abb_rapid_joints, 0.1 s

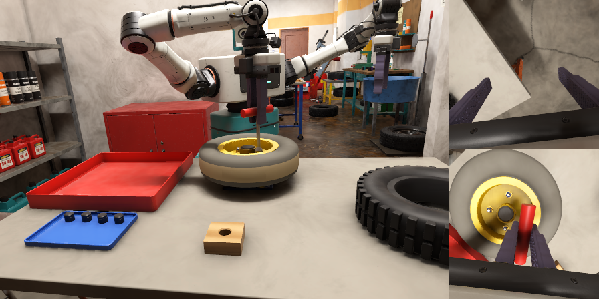R joints 139 51 -119 108 121 -92 141, 398 -252 1043, 0 0 -100, 100 -1 0, 21. L joints 121 44 -97 87 -68 105 -114, 470 250 1078, 0 0 -100, -34 94 0, 128. Torso joints 303. Base. Camera 973 -776 1197, -78 55 -29, 59 80 -6
T_ROB_R: MoveAbsJ [139.2,51.2,-118.7,108.5,120.9,-92.4,140.8], vmax, fine, tool0;
T_ROB_R: g_MoveTo 20.8;
T_ROB_L: MoveAbsJ [121.5,43.6,-97.3,87.5,-67.8,105.4,-114.5], vmax, fine, tool0;
T_ROB_L: g_MoveTo 128.0;
Set_torso [302.9];
Set_base [0.0,0.0,0.0];

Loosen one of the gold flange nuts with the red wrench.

T_ROB_R: MoveAbsJ [137.2,51.8,-116.1,108.5,119.9,-93.6,123.3], vmax, fine, tool0;
T_ROB_R: g_MoveTo 0.0;
T_ROB_L: MoveAbsJ [121.4,43.6,-97.3,87.5,-67.9,105.3,-114.5], vmax, fine, tool0;
Set_base [0.1,-0.1,0.0];
